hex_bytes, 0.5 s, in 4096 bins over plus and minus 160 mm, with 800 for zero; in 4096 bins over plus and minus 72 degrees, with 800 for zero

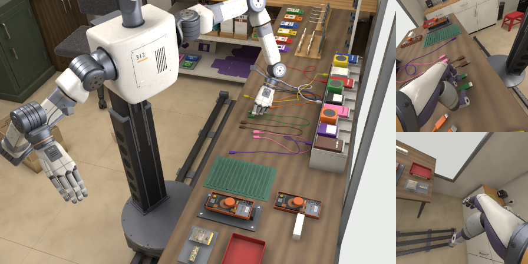R -416 865 781, 0 100 0, 67 0 -74, 96, tips 15 -12 123, 21 106 124, 4 106 125, -13 107 122, -28 104 102. L 182 1229 1508, -33 94 10, 29 0 96, 12, tips 17 -28 107, 17 -67 108, 6 -43 74, -10 -40 66, -21 -39 60. Base. Camera 1237, -4 66 75, 100 6 0

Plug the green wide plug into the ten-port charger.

8008008008008008000008008008008008008008008008008008008008008008007F683A853800800800DDF800800800800800800800800800800800800800800800800800800
